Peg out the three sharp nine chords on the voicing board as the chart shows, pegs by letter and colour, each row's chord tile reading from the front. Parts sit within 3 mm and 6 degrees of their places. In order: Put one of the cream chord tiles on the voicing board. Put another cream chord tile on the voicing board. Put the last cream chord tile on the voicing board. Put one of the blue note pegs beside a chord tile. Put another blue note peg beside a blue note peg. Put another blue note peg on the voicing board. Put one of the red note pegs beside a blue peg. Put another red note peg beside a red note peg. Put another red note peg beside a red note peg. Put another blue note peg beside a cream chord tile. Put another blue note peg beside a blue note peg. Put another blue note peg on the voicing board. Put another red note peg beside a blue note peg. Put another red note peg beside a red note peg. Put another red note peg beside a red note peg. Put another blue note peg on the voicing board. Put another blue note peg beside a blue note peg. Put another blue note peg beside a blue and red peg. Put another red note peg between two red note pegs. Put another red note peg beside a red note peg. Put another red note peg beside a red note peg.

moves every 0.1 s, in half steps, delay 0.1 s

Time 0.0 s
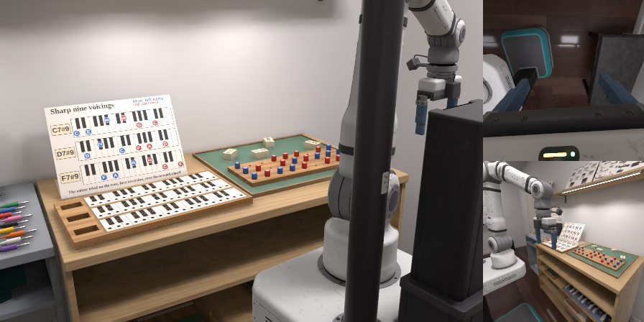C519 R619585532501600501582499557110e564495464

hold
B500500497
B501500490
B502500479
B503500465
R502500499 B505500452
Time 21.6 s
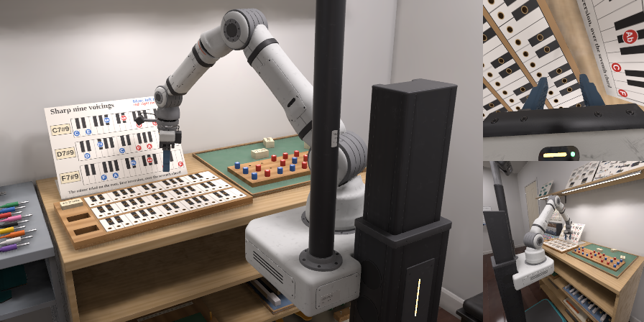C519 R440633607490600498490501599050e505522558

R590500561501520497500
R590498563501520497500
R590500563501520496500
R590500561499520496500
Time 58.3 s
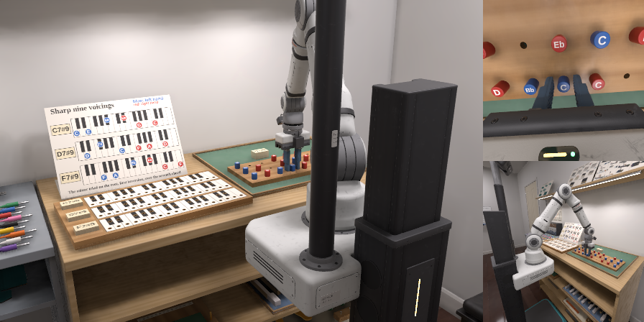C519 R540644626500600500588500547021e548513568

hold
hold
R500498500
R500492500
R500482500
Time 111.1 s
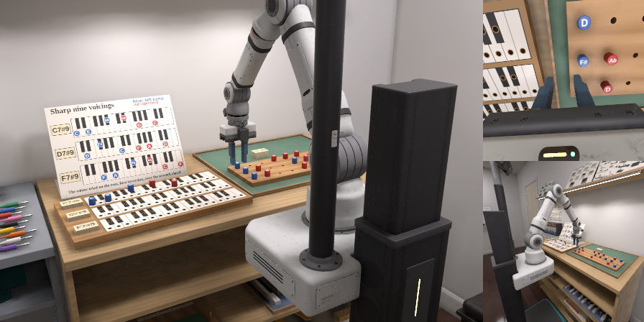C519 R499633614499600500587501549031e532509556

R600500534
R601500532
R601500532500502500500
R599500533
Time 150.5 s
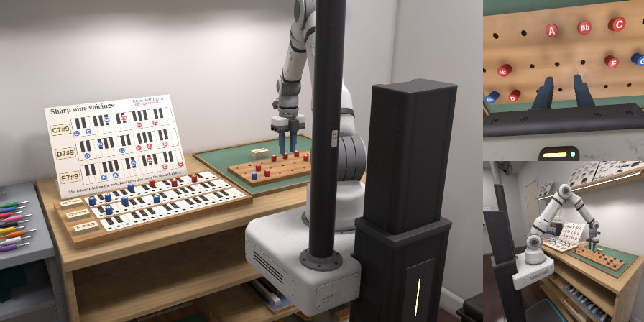C519 R541633641500600500588500547031e549515570

R572508552
R558514542
R538516527
R519518513
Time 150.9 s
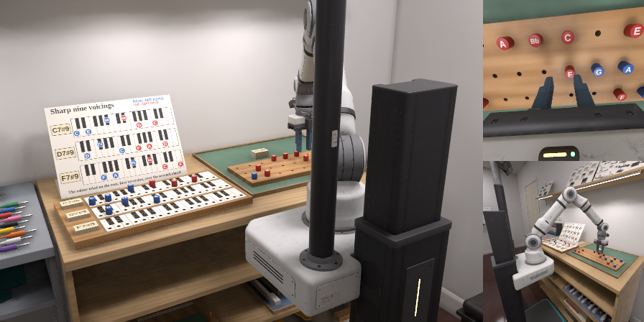C519 R554636650500600499588500547031e555520577

R508514504
hold
hold
hold
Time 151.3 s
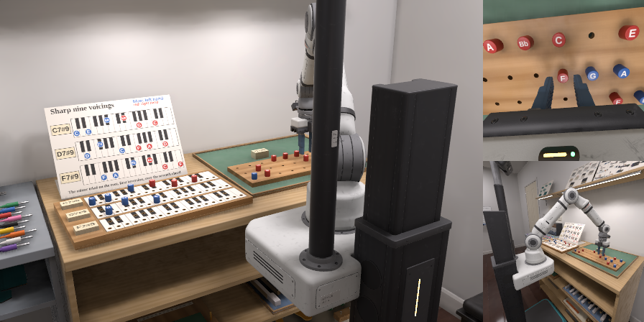C519 R555637650500600500588500547031e556521578

R497508499
R497518499
R498524501
R500524500
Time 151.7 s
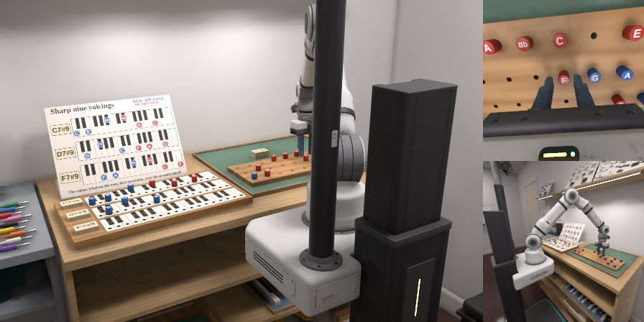C519 R555641650500600500588500547031e555522579

R500520500
R500514500
hold
hold
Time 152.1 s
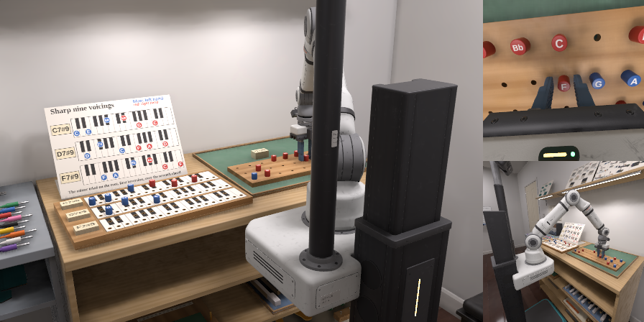C519 R555644650500600500588500547031e555524581

R500498500501500502469
hold
R502500499500500500500
hold
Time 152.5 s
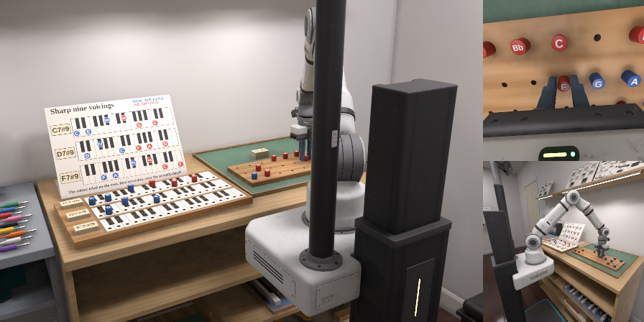C519 R555644650500600500588500547018e556524581

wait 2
R500498500
R500492500
R500482500
R500472500
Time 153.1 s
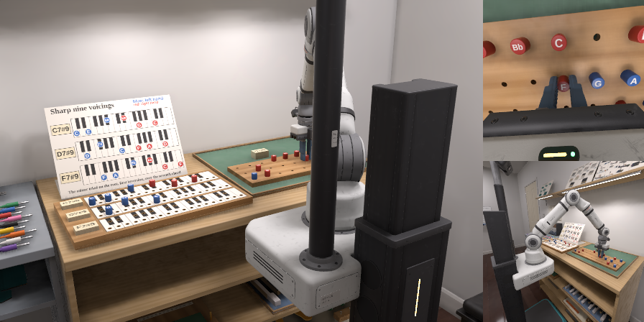C519 R555643650500600500588500547017e556523581

R497462499
R484456490
R467454477
R446464459
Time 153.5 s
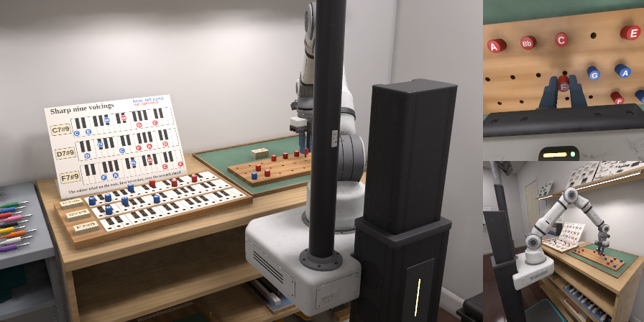C519 R552634649500600500588500547017e554518574

R429476445
R419488440
R417496439500498500500
R417498439
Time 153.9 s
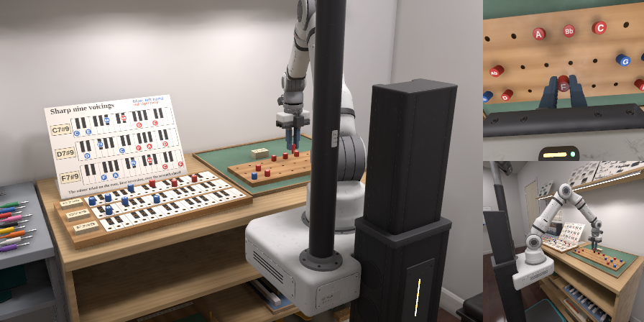C519 R537630637500600501588500547017e547512565

R417498439
R419500438
R419500438498498501500
R417498439
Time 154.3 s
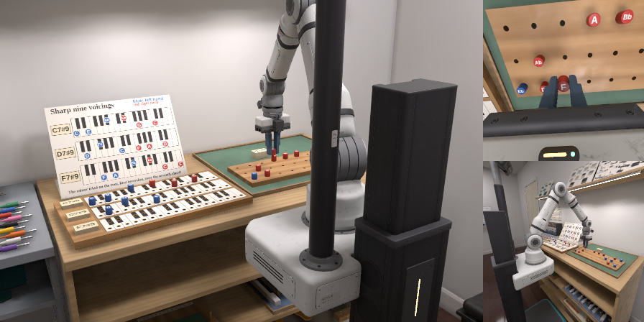C519 R519630624500600501588499548017e539508558

R417498439
R417500439
R417500441
R417500439500498500500
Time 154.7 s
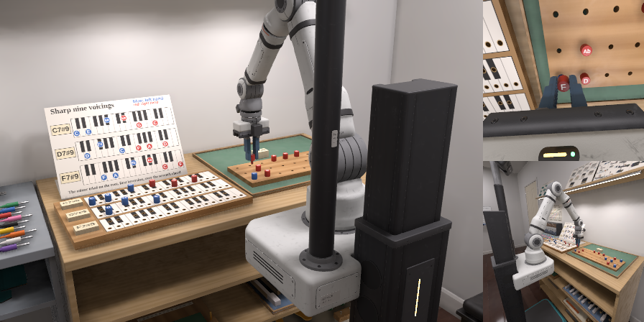C519 R503630612500600500587499549017e534507553

R417500439
R417500439
R417500441
R417500441499498503500
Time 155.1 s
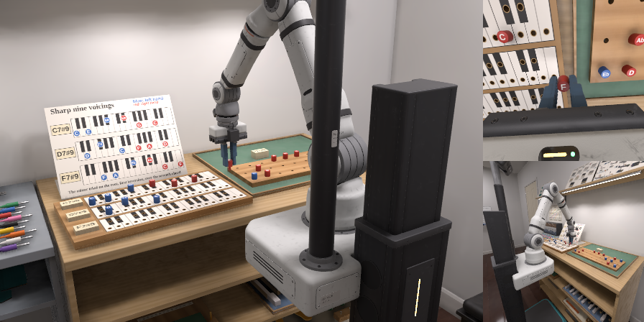C519 R482630596501600501587499549017e524506545

R417500439
R417500439
R417502441500498500500
R420510444
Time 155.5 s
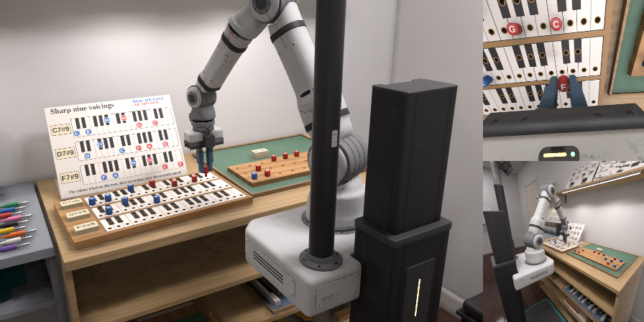C519 R464630583500600500586500550017e516508541

R427518446
R444528459
R464536474
R483530487
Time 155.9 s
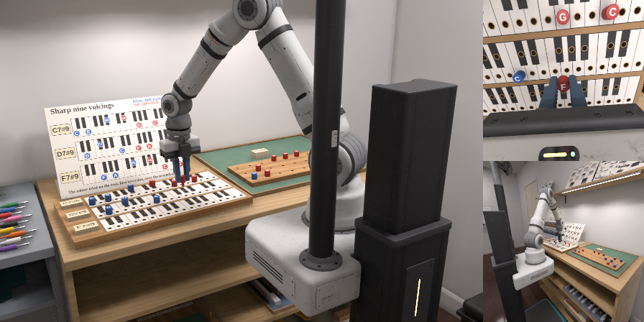C519 R451634573501600500586499551017e509511539

R494522496
hold
hold
hold
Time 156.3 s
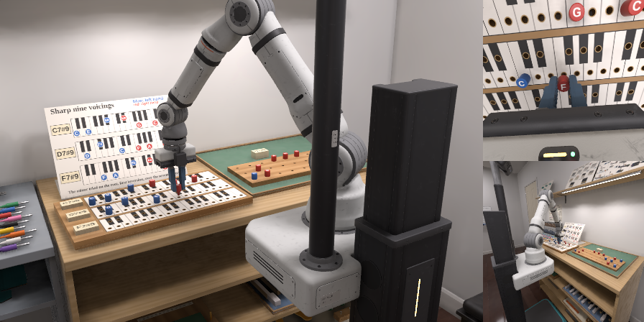C519 R449639571500600500586500551017e505513540

hold
R500504500
R500508500
R500510500
R502510499
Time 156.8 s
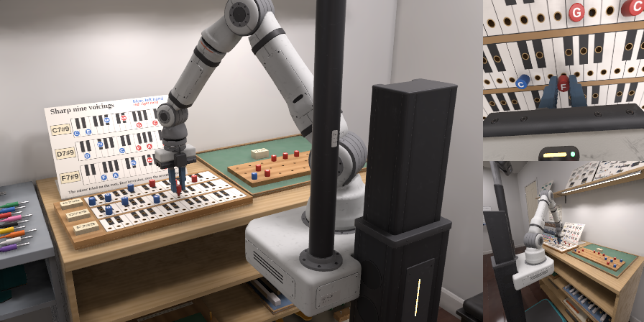C519 R449640571500600500586500551017e505514540

R502512499
R500514500
R500514500
R500512500
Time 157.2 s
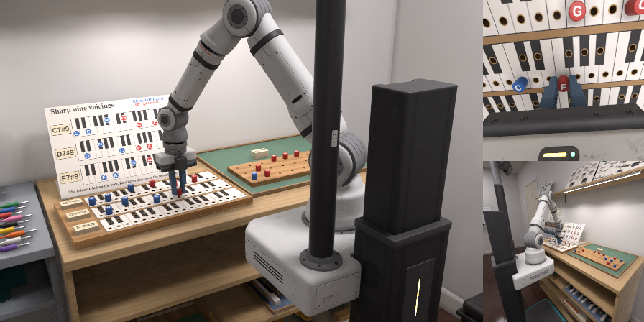C519 R449642571500600500586500551017e503515541

hold
hold
hold
R500500500500500500510
hold
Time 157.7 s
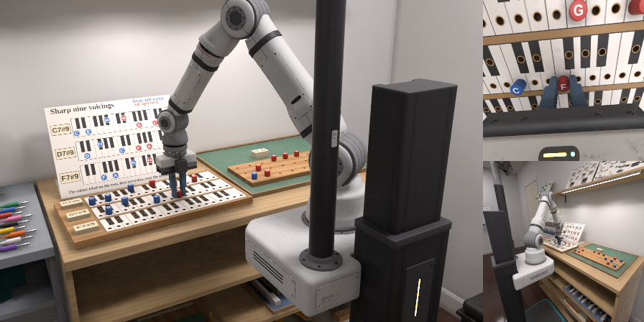C519 R449644571500600500586500551017e502516541

hold
hold
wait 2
R500496500
R500490500
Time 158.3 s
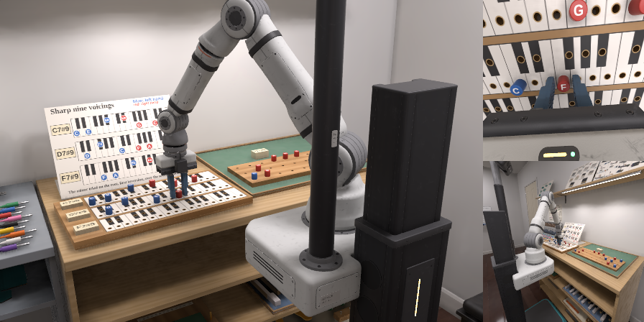C519 R449644571500600500586500551027e502516541

R500482500
R500474500
R506466506500500500504
R519460519
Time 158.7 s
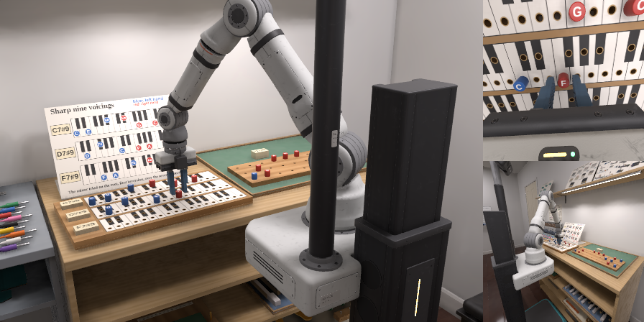C519 R449639572500600500586500551027e506513540

R535464537
R554476556
R567488569
R570496572500502500500
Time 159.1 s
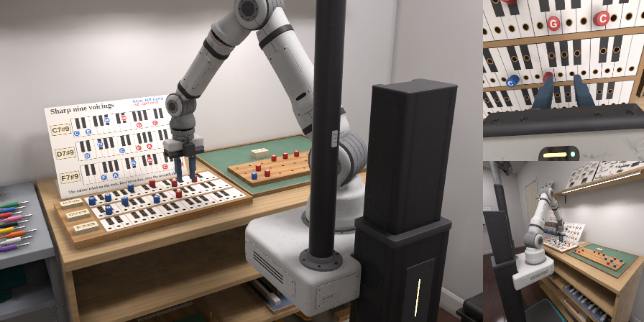C519 R458633581500600500586500551031e514510543

R572500573
R572500573
R572500573500502500500
R571500574
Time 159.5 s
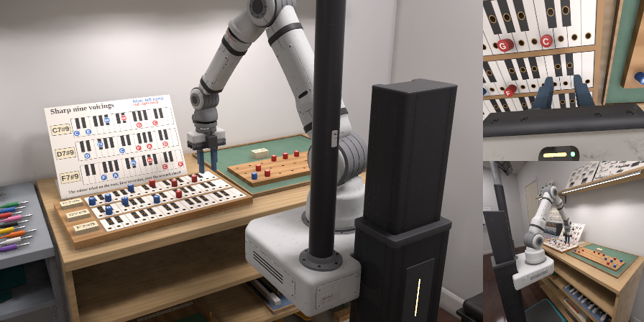C519 R472633595500600500586500550031e519510548

R571500574
R572500573
R572500573502502499500
R571500574
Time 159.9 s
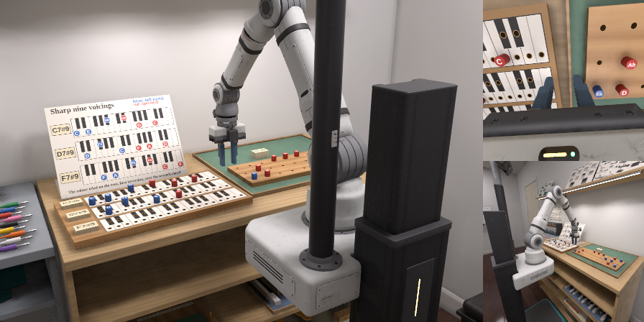C519 R488633612499600500587501549031e526511556

R571500574
R571500574
R572498573499502498500
R572500573
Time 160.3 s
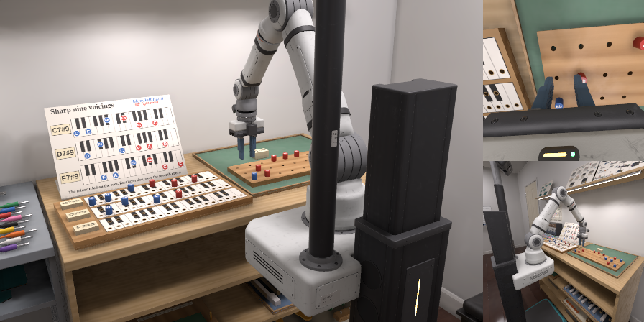C519 R505633630500600500587501548031e534515566

R570502572502502499500
R567504570
R558508561
R545514548
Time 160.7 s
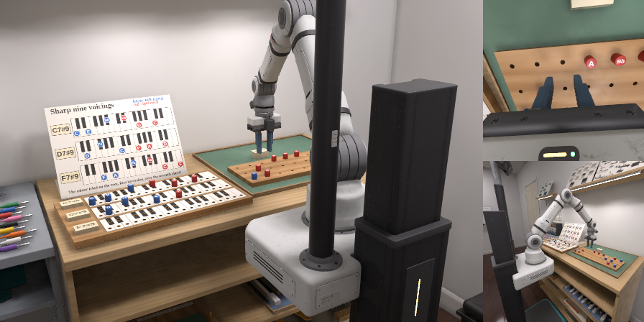C519 R520633646500600500588500547031e540520575

R532516532
R516516516
R504512505
hold
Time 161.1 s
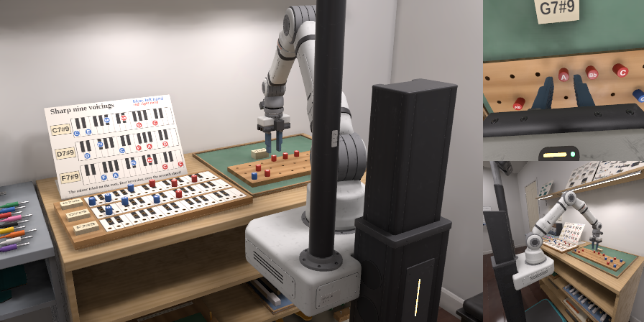C519 R526637652500600500588500548031e541523579

hold
R502500499
hold
R500500500
hold
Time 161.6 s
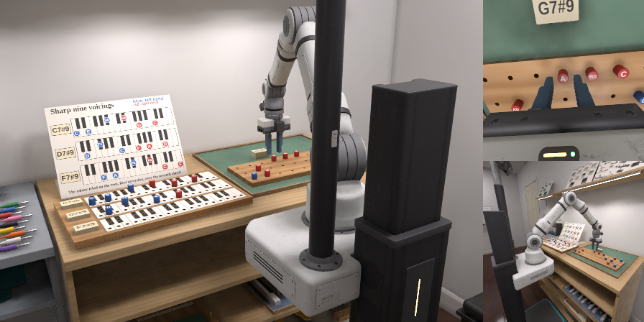C519 R526637652500600500588500547031e541523579

R499508498
R499518498
R500524500
R500524500
R500520500
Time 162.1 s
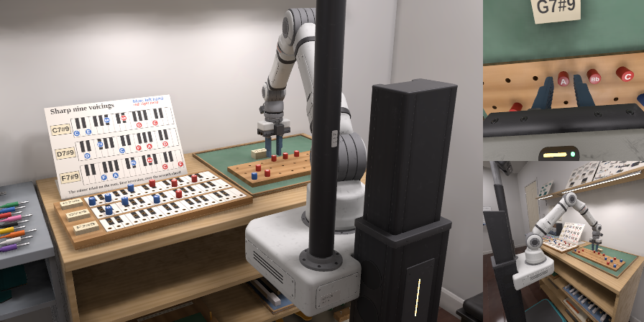C519 R526641652500600500588500547031e541525581

R500512500
R500506500
hold
hold
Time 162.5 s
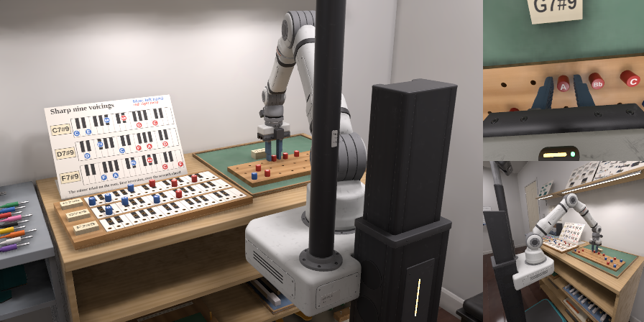C519 R526644652500600500588500547031e541526582

R500498500500500500469
hold
hold
hold
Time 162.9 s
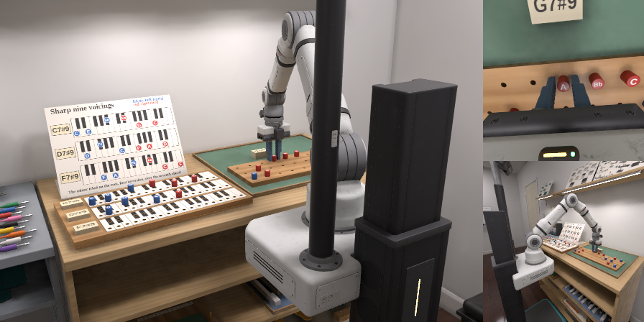C519 R526644652500600500588500547018e541526582

hold
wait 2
R500492500
R500482500
R499470498
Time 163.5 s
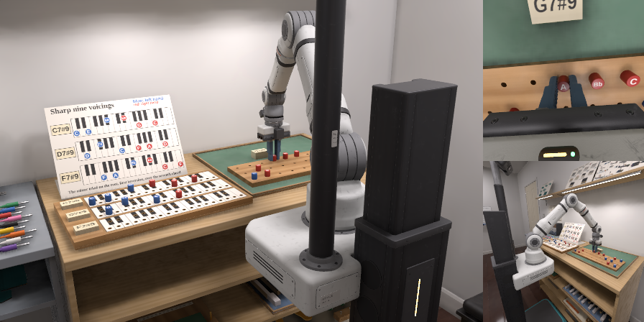C519 R525643652500600500588500547017e541525581

R499464496
R489456487
R474454471
R453464448
